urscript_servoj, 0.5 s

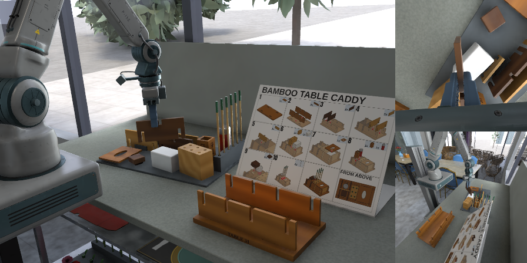R joints -15 26 -15 122 12 33 35, 480 18 976, 1 0 -100, 69 72 1, 7. Torso joints 597. Base. Camera -325 -913 1345, 69 65 -32, 66 -75 -7
servoj([-0.2626, 0.4594, -0.2600, 2.1270, 0.2162, 0.5715, 0.6131])
rq_move(238)
set_torso([0.597])
set_base([0.000, 0.000, 0.0000])

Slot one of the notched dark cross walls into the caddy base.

servoj([0.0975, 0.4176, -0.1918, 2.1961, 0.1607, 0.5386, 0.0571])
rq_move(254)
set_base([0.000, 0.000, -0.0002])
